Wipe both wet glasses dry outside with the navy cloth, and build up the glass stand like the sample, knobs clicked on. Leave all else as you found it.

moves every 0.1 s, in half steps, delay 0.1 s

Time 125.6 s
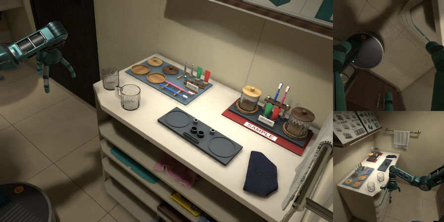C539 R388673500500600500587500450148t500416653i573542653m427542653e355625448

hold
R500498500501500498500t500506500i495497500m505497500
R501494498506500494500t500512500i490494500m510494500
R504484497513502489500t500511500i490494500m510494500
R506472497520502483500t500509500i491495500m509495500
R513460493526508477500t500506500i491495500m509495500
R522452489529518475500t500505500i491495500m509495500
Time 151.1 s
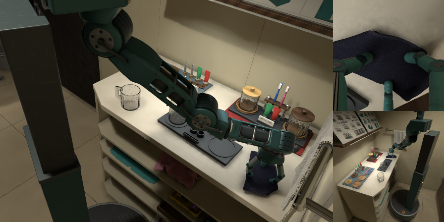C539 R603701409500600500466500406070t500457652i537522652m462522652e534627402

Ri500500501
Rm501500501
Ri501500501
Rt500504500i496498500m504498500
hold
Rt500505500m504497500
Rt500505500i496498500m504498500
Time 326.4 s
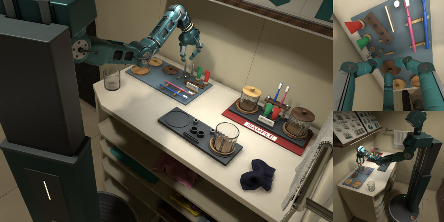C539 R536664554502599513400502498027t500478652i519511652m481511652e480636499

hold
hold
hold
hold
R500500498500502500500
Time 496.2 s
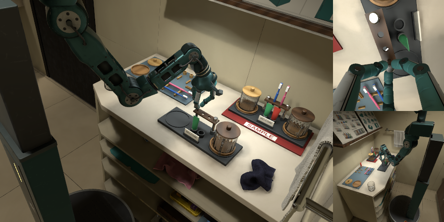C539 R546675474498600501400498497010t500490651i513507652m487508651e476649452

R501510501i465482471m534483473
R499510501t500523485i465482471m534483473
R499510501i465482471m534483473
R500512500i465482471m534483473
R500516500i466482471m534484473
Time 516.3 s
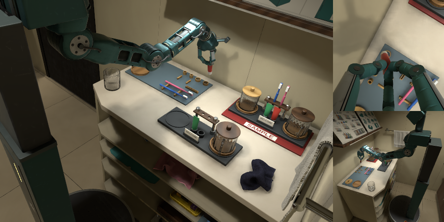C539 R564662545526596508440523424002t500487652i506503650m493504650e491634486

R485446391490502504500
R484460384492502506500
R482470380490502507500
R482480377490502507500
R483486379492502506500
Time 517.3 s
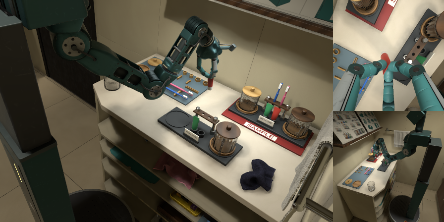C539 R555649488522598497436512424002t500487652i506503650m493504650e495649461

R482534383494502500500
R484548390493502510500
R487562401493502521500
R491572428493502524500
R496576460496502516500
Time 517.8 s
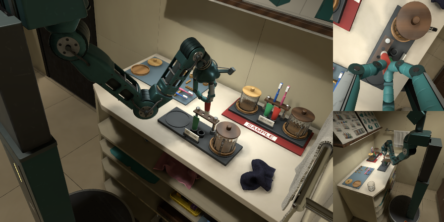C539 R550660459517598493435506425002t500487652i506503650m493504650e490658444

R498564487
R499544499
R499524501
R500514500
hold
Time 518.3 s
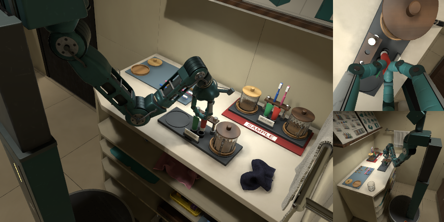C539 R549674453510599491434500425002t500487652i506503650m493504650e484663441

hold
R500500500
hold
hold
R499500501499500501500
R497502503496502501500
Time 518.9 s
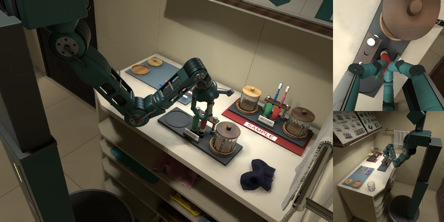C539 R549675453510599491434500425002t500487652i506503650m493504650e484663441

R497504503494502503500
R496508501494502503500
R497510500
R497510500499502501500
R499510501
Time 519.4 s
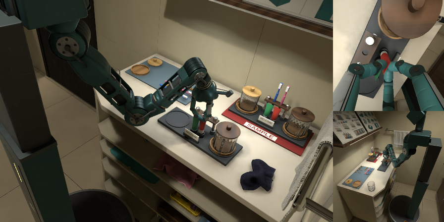C539 R548677454508599487432496426002t500487652i506503650m493504650e483664442

R500510500
R500512500
R500512500
R499510501
R500510500
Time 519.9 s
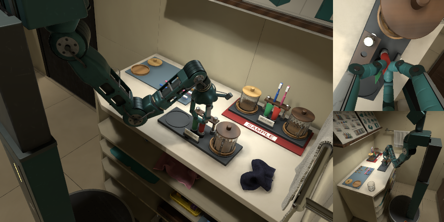C539 R548680454508599487432496427002t500487652i506503650m493504650e481665442

R500510500
R500510500
R500510500
R500510500
R497512500
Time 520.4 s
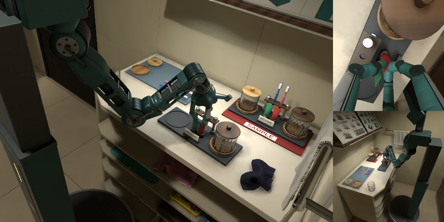C539 R548682454508599487432496427002t500487652i506503650m493504650e480665442

R500500500
hold
R501500501
hold
hold
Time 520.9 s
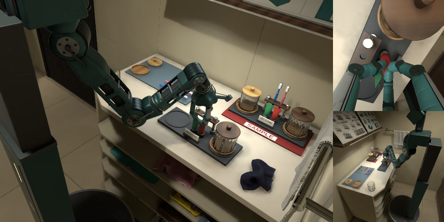C539 R548682454508599487432496427002t500487652i506503650m493504650e481665442

hold
Rt500507497i494496497m506497497
R500498500t500502499i499499499m501499499
Rt500499500i501500500m499500500
R500496500t500499500i501501500m499501500
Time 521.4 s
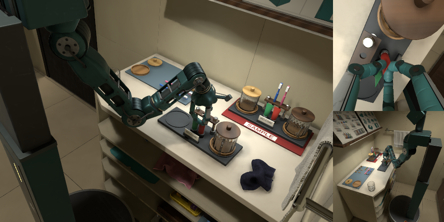C539 R548681454508599487432496427004t500486653i507504650m492504650e481665442

R500492500t500498500i502501500m498501500
R499486501t500498500i502501500m498501500
R499472504500498500500t500493499i509505500m493504500
R499458516500492500500t500492499i511507501m490506501
R494462550503478503500t500493500i511506502m490506502
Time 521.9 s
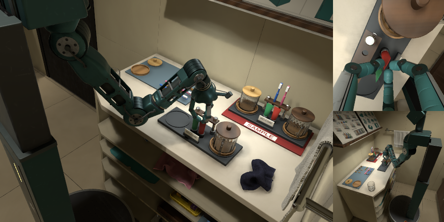C539 R548676455508599487434496425018t500479652i514508650m486508650e484663443

R488476585506464506500
R487488606506456508500
R488496611507454507500i502501501
R487502609507454507500
R487506609507454507500
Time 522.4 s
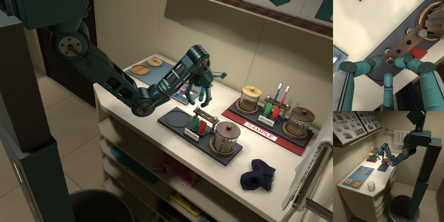C539 R545673481506600495466497406031t500476652i520512652m480512652e488658453

R487510609509454508500
R485514611509454508500
R487518609509454505500
R487524609509454505500
R487532606509456505500
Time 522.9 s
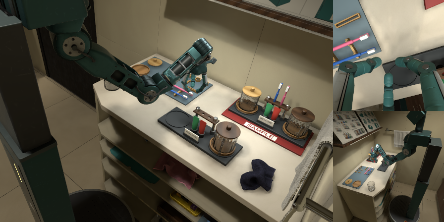C539 R541677510500600502507502400031t500476652i521512653m480512652e491651465

R489538601509458505500
R492544581507466504500
R494546558506476503500
R496540533504486501500
R499528513
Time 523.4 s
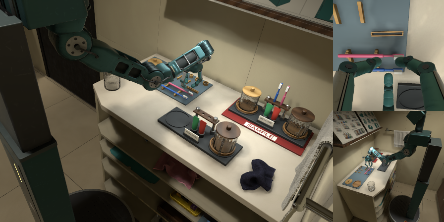C539 R539687528495600506533507406031t500476652i521512653m480512652e493644473

R500516503
R500510500
R500504500500498500500
hold
R501498499500500500500
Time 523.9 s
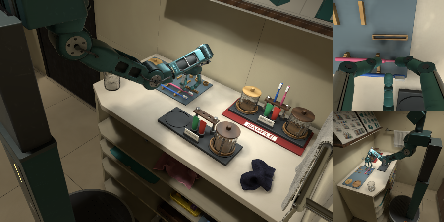C539 R539690529495600507535508407031t500476652i521512653m480512652e493644474

R501500499
hold
R503508500
R504516501
R504528501
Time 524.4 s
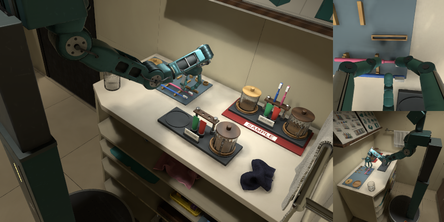C539 R539692529495600507535508407031t500476652i521512653m480512652e493644474

R503532500
R500528500
R500518500
hold
hold
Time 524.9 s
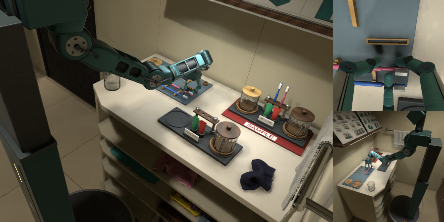C539 R540697529495600507535508406031t500476652i521512653m480512652e493644474

hold
Rt500505500i495497500m504498500
hold
Rt500505500
Rt500505500i495497500m504498500
Rt500505500i495497500m504498500
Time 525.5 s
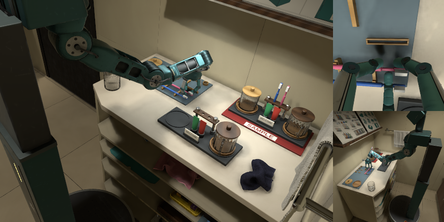C539 R540697529495600507535508407022t500481652i516509653m483510652e493644474

Rt500505500i495497500m504498500
Rt500505500i495497499m504498500
Rt500505500i499500499m504498500
Rt500505500m500500499
Rt500505500m500500499
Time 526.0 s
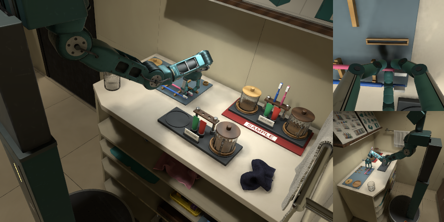C539 R540697529495600507535508407011t500489653i513507653m487508653e493644474

Rt500505500
Rt500502499i499499499
Rt500507496i491495496m509495496
Rt500512492i483490490m517490490
Rt500516490i479488486m522487486
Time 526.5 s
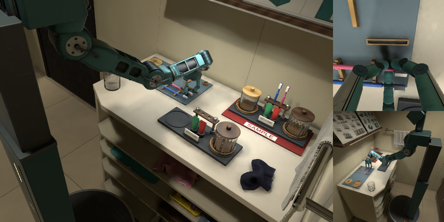C539 R540697529495600507535508407007t500493652i511506651m487508652e493644474

R499500499t500510494i487493492m515491491
R499496499t500510495i487492492m517490490
R499492499t500511493i485492490m519489488
R500472497t500513492i483490488m521488486
R500446497501500499500
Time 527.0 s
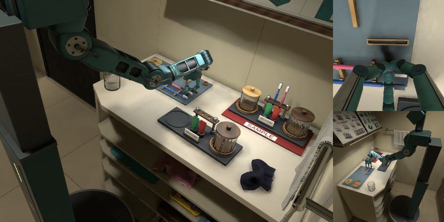C539 R540696529494600506535508407003t500495650i508504650m487507652e493644474

R501416493504498496500t500508496i490494494m515491492
R501392484508496491500
R504384476514492480500t500509495i489494493m516491491
R504396467522490466500t500511493i487492491m518489488
R503410459526488456500t500512492i485491489m520488487
